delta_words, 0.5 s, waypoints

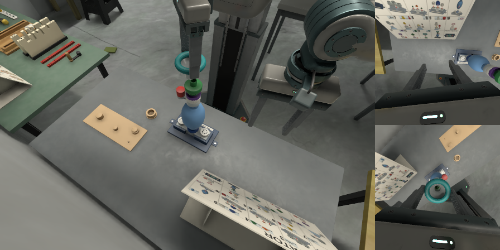R -1 321 390, 0 100 1, -23 -1 97, 83. L 200 402 239, 0 100 0, -95 0 32, 75. Base. Camera 713, -2 86 52, 100 2 0

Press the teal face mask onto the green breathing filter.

R right 10 down 10 tipaway 0 close 10 L left 1 B500500500
